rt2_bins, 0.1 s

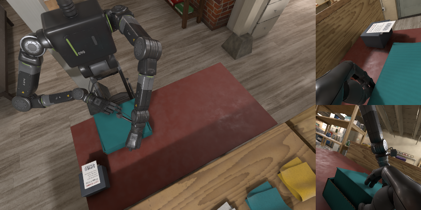R 340 9 101, 32 54 -78, 74 37 56, 43, tips 15 17 125, 24 75 125, 7 76 125, -10 40 66, -21 39 59. L 559 6 49, -11 -13 -99, -77 64 0, 0, tips 14 -43 123, 24 -50 125, 5 -51 125, -10 -41 60, -21 -40 55. Base. Camera 853 83 932, -45 16 -88, 42 91 -5

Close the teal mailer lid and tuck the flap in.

0 128 128 128 128 128 128 180 128 129 128 128 128 128 128 128 128 128 128 128 128 128 128 128 128 128 128 128 128 255 128 128 128 128 128 128 128 128 128 128 128 128 128 128 128 128 128 128
